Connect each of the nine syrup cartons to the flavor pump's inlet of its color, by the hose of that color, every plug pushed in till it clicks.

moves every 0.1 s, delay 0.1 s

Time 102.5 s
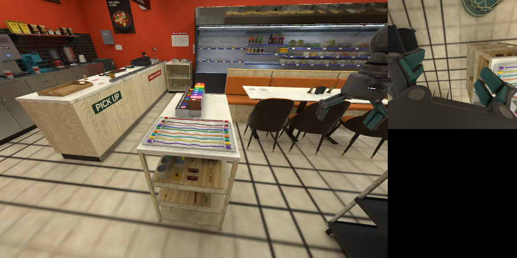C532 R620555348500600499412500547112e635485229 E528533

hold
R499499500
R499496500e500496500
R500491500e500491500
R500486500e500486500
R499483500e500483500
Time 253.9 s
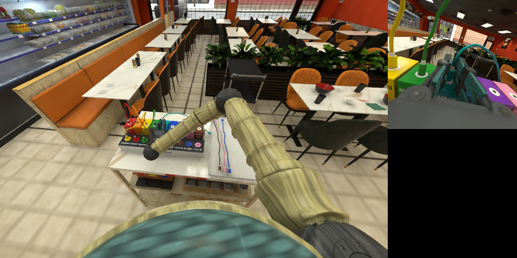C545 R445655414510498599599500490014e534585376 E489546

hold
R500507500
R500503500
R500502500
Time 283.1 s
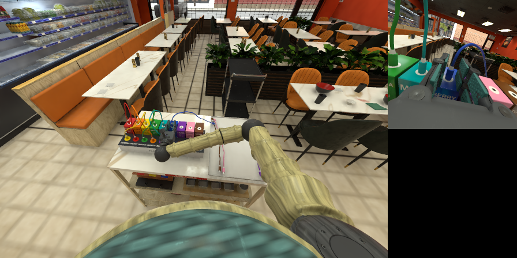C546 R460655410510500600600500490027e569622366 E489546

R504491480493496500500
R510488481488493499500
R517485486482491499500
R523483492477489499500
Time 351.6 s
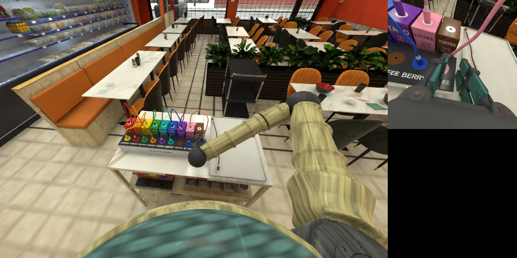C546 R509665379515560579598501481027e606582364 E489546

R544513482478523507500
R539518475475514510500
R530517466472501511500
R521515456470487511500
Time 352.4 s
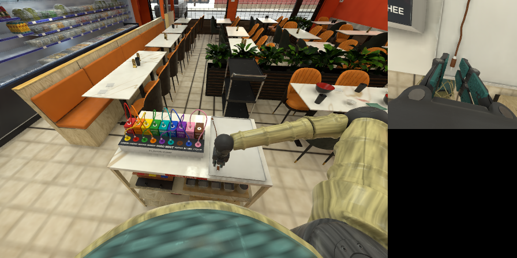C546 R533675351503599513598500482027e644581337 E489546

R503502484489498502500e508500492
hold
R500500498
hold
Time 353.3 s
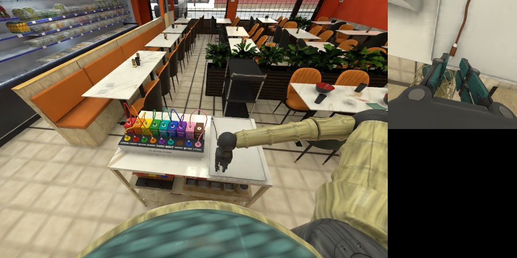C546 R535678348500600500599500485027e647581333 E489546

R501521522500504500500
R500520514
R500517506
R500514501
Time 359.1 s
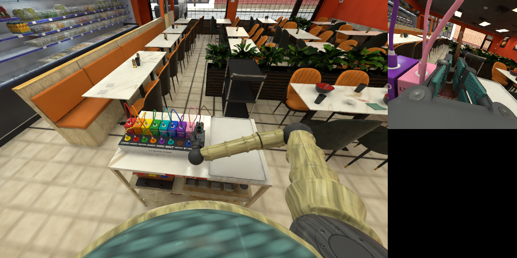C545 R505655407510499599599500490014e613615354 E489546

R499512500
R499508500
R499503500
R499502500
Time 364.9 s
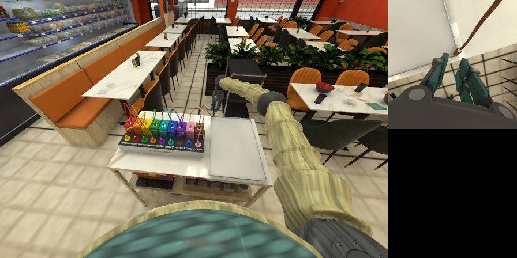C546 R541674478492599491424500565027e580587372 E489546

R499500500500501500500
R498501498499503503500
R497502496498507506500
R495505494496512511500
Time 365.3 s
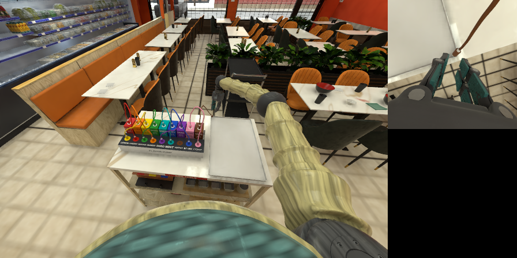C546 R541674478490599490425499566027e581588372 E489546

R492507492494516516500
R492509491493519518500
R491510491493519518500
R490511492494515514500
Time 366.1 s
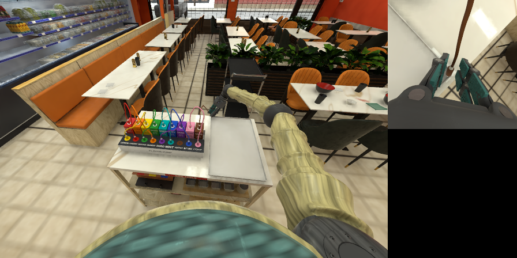C546 R534683472452587488459490590027e591600367 E489546

R496505499
hold
R499500499500500500473
hold
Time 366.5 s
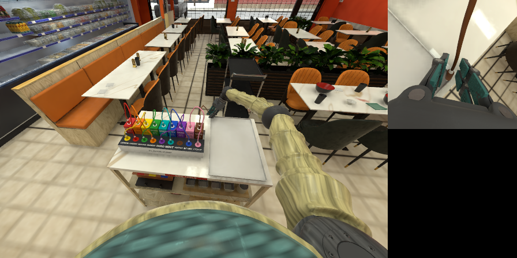C546 R532686472451586488459489591027e589602367 E489546

hold
hold
hold
hold
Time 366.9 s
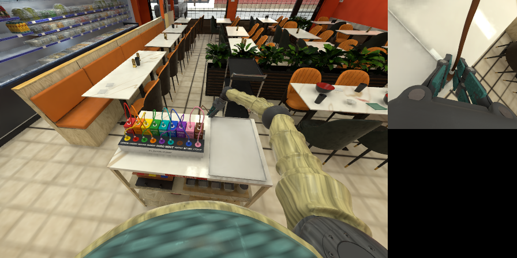C546 R532686472451586488459489591014e590602367 E489546

hold
hold
R499498499
hold
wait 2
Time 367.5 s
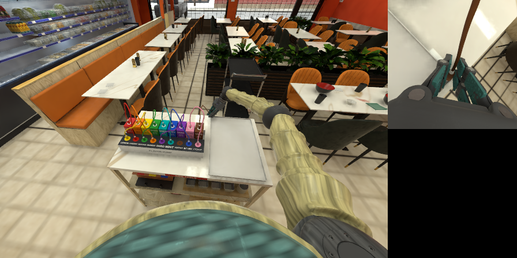C546 R532686472451586488459489591014e590602367 E489546

R499493500
R500484499500501499500
R502472496500503497500
R504462492500506494500
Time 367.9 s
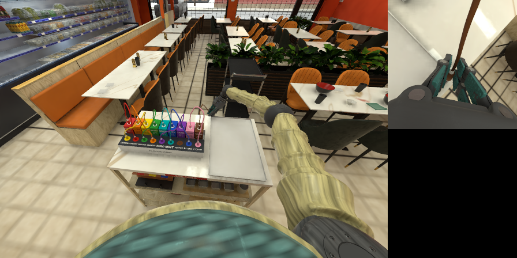C546 R533681471452587489460490591014e592600367 E489546

R508453487500512489500
R511450481499517484500
R514449476498521480500
R514451473498523479500
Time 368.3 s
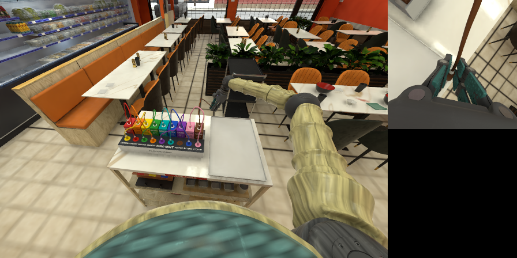C546 R536662465467595497478496597014e606584363 E489546

R512455468498522481500e520456488
R507460463498520486500e520465486
R502466457499518492500e524473483
R497471451500516497500e529481479
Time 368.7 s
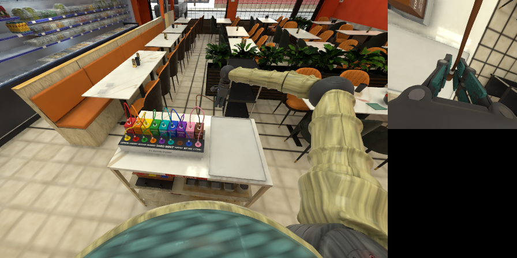C546 R541643451491600503509498600014e617564357 E489546

R493475447501514501500
R491478445501513504500
R489478444501512505500
R489479444500512505500
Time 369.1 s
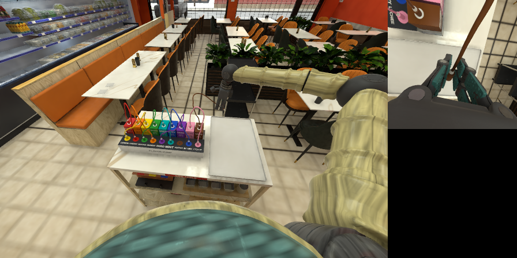C546 R538633428490599508530496595014e631557347 E489546

R490479444500513506500
R490479445500513506500
R488478445501513506500e522499476
R486480446501514505500e518501480
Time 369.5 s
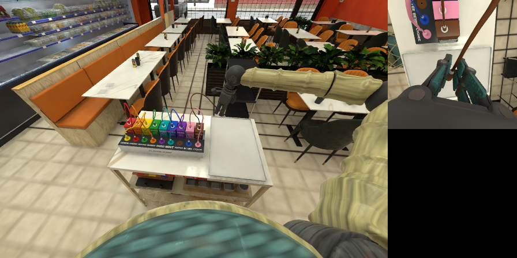C546 R534624405483598513548497588014e643554335 E489546

R479485452502514505500
R470489459503515506500
R460495468505516506500
R451500475507517506500
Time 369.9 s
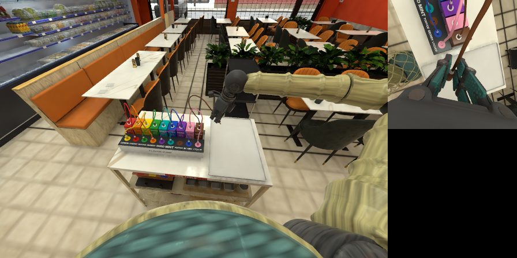C546 R524617385479595522567498574014e648553329 E489546

R445503478508519506500e467490533
R443504480508520507500e456492539
R443505481509521507500e445492544
R445505482509522507500e437491545
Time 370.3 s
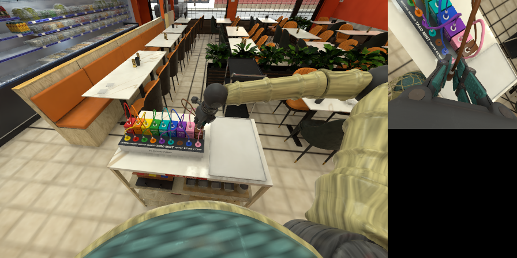C546 R501619376480590539585497552014e634549342 E489546

R450511484511521507500e432497543
R454518486513520506500e427506542
R463529490516518506500e427518538
R471538495519515505500e431529534
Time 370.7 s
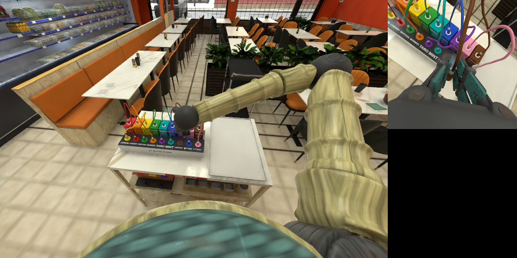C546 R480625369487580559597499524014e605548361 E489546

R480547499521512504500
R486551502521510503500
R491550508519509502500
R495545515516508501500
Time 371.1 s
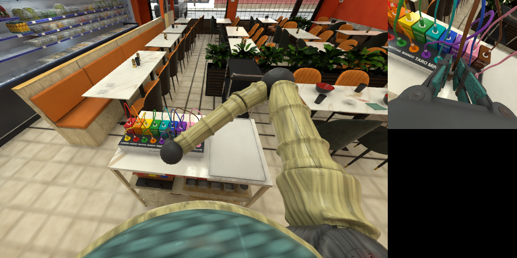C546 R471645369495558581600500506014e576563373 E489546

R500536523511508500500
R503528529507507499500
R505519531503506499500
R505514531501505500500
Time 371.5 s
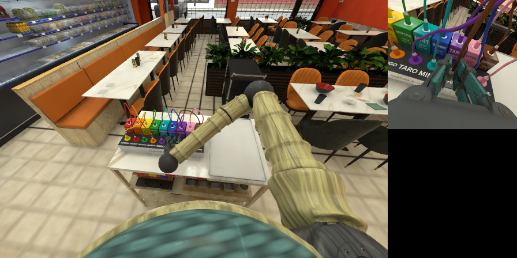C546 R471660379504545589600500495014e564577376 E489546

R504509527500503500500
R503506520500502500500
R502504513
R501503507
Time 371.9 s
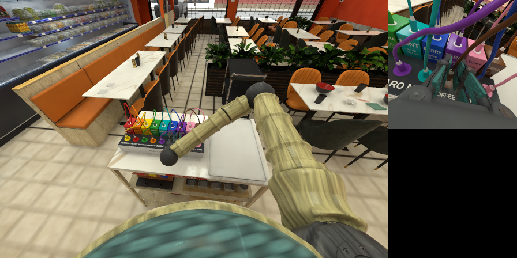C546 R472663390509545589600500490014e566579375 E489546

R500502503
hold
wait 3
R499500500
R499501500
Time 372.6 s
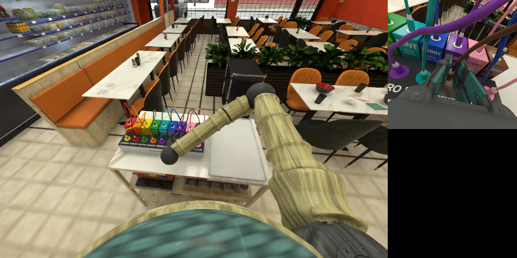C546 R473664391509545589600500490014e566579375 E489546

R499501501499501500500
hold
R500500500
hold
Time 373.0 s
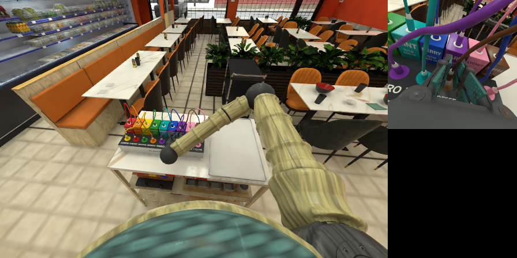C546 R472664392509546588599500489014e566579375 E489546

hold
R501503498
R502505497
R502506498
R501506500
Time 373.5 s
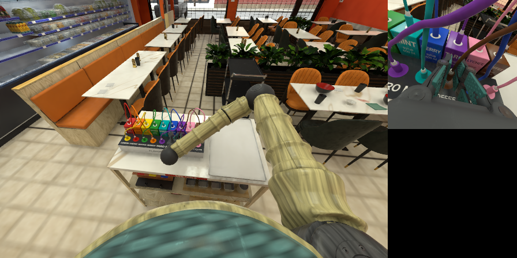C546 R473666391509546589599500489014e566580375 E489546

R500507502
R500507503
R500508501
R500509500
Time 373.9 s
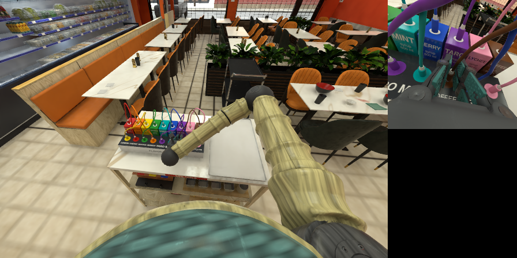C546 R473668391509546588599500489014e566582375 E489546

hold
R500505500
hold
hold
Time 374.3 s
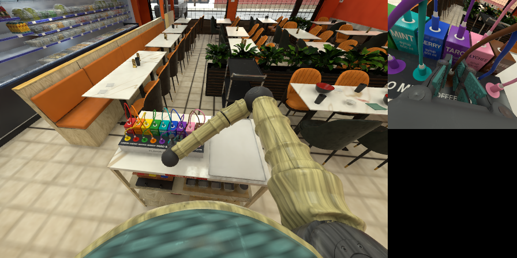C546 R473670392509545589599501489014e566583375 E489546

R500509500
R500513500
R500515500
R500515500
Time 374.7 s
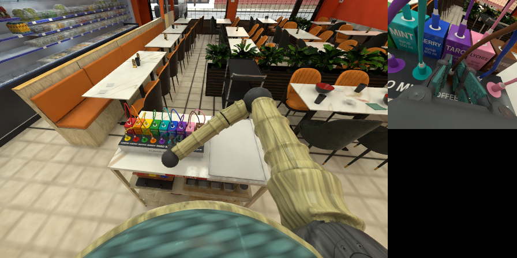C546 R473671392509544589599501489014e565584376 E489546

R500514501
R500513501
R500509501
R500504501e501498500
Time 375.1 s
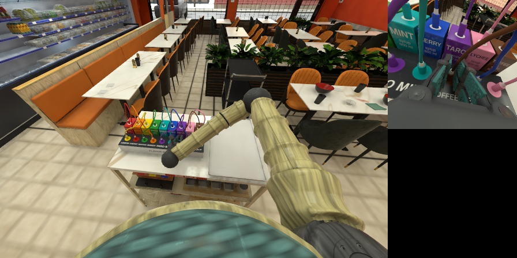C545 R473671392510544589599500489014e564585376 E489546

R500503501e500497500
hold
hold
R500500500500500500500
hold
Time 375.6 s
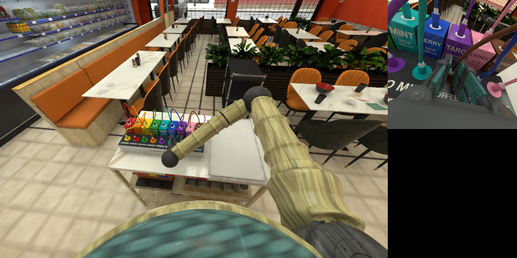C546 R473671392510545589599500489014e564583376 E489546

hold
hold
R500500500500500500513
hold
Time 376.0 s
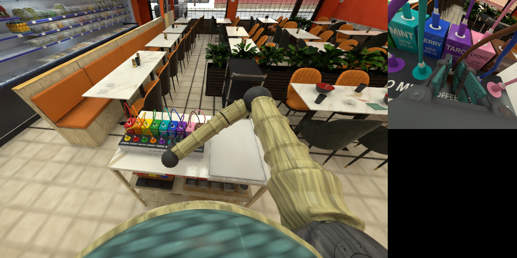C546 R473671391510545589599500489014e564583375 E489546

hold
hold
R499500498
R499499496499500500500
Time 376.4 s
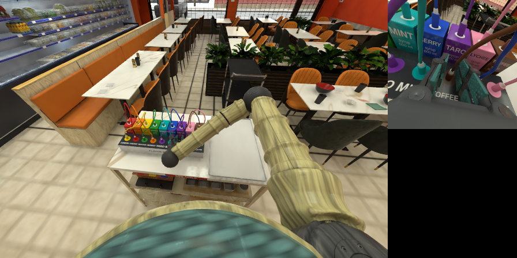C546 R473671391510545589599500489027e565583375 E489546

R499496491
R499491484
R497487477499499500500
R496487472
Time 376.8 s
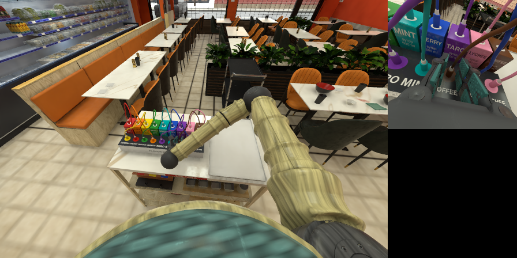C546 R473669387510546589599500489027e564583375 E489546

R496488468498500500540
R496490465497501500540
R497491467496501500540
R497492471496500500540e490499501
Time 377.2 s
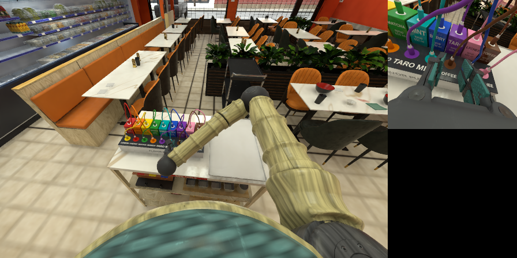C546 R471664374509548587599500490051e561583376 E489546

R497493478497500500540e486489502
R497494485498500500528e486485502
R498497492e489488501
R500498497
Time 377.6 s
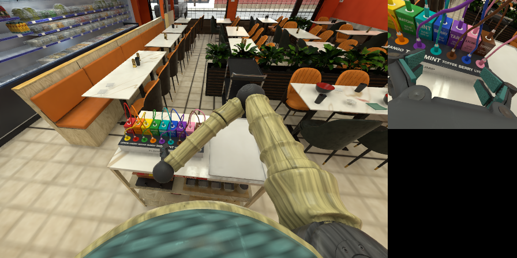C546 R470660364509552585599500490112e556580376 E489546

R501500499
hold
hold
hold
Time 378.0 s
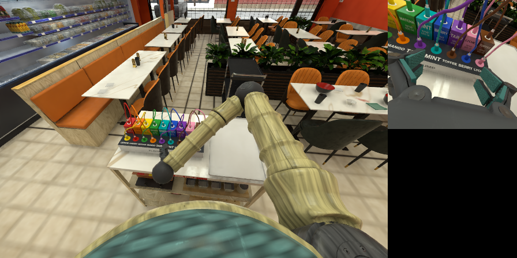C546 R470660363509553585599500490112e555578376 E489546

hold
hold
hold
hold
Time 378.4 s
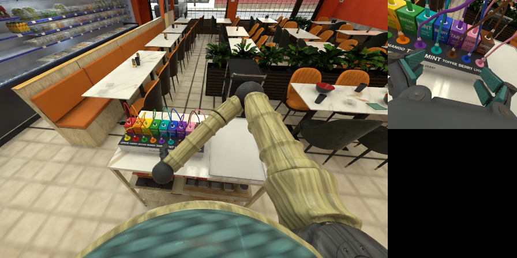C546 R470660363509553585599500490112e555578376 E489546

hold
hold
hold
hold
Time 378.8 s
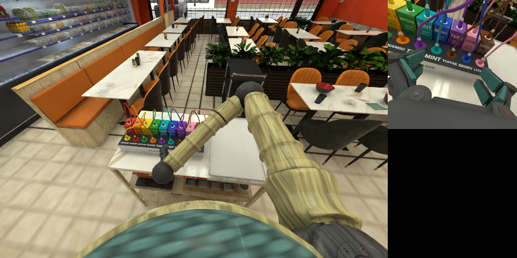C546 R470660363509553585599500490112e555578376 E489546

done
